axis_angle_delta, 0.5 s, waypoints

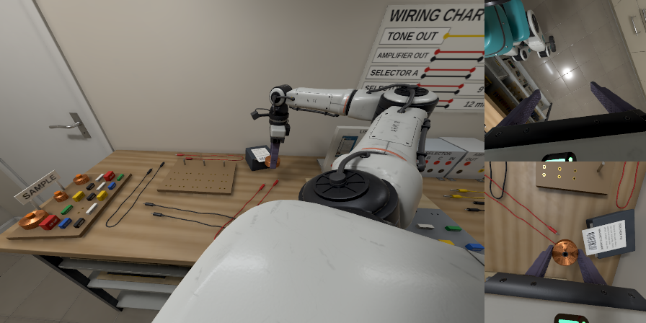R 236 -637 973, 0 0 -100, 33 -94 0, 61. L 269 330 1143, 0 0 -100, 0 100 0, 128. Base. Head -64 35. Camera 109 -80 1357, 36 -74 -57, -90 -44 0

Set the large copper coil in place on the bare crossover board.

right position: -0.1 0.0 0.2; rotation: -0.72 -0.68 -0.17 0.2; gripper: 5.1
left position: 0.0 0.1 0.0; rotation: 0.21 0.97 -0.11 0.1
base: 5.7 0.7 14.4
head: 0.1 0.0
